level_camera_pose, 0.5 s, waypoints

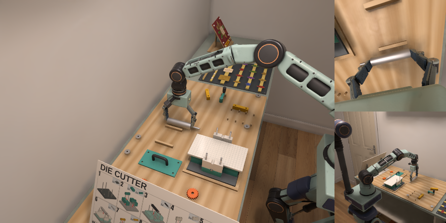R 28 797 843, 0 100 1, -91 0 41, 123. Base. Camera 1657, -3 65 76, 100 4 0
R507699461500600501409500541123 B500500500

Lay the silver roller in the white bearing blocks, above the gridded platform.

R516667446500600501401500484114
